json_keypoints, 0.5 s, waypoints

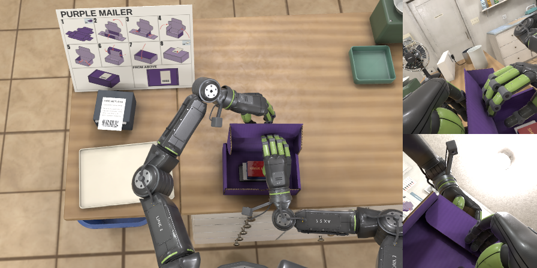R 508 102 1048, 88 30 -37, 35 14 93, 34, tips 15 21 125, 21 73 125, 4 67 125, -12 73 122, -28 75 109. L 554 123 1073, -17 -40 -90, -28 89 -35, 10, tips 15 -34 125, 21 -59 126, 4 -60 125, -13 -60 122, -28 -62 110. Base. Camera 21 200 2286, 36 7 -93, 20 -98 0
{"right": {"points": [402.6, 66.3, 1093.0, 498.5, 98.5, 1022.9, 517.3, 106.2, 1073.1], "thumb": [14.9, 20.9, 124.5], "index": [20.9, 72.9, 125.2], "middle": [4.2, 67.3, 124.8], "ring": [-12.4, 73.4, 121.8], "little": [-27.8, 75.1, 109.4]}, "left": {"points": [574.3, 170.9, 1180.9, 550.1, 136.4, 1067.5, 558.7, 109.1, 1078.1], "thumb": [15.1, -34.1, 124.6], "index": [21.3, -59.5, 125.9], "middle": [3.8, -59.8, 125.4], "ring": [-12.8, -60.0, 121.6], "little": [-27.5, -62.2, 109.6]}, "base": [0.0, 0.0, 0.000]}

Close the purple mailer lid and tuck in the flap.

{"right": {"points": [389.0, 62.9, 1101.6, 485.7, 96.9, 1032.9, 504.2, 104.6, 1086.7], "thumb": [15.0, 20.8, 124.5], "index": [20.9, 72.8, 125.2], "middle": [3.8, 73.5, 126.0], "ring": [-12.4, 72.7, 122.1], "little": [-27.4, 74.5, 108.8]}, "left": {"points": [577.1, 151.8, 1200.7, 552.9, 117.0, 1087.4, 561.9, 89.6, 1098.1], "thumb": [15.2, -34.0, 124.6], "index": [21.7, -60.1, 126.1], "middle": [3.8, -59.8, 125.9], "ring": [-12.0, -59.6, 121.8], "little": [-27.6, -62.2, 109.6]}, "base": [0.0, -0.2, 0.000]}
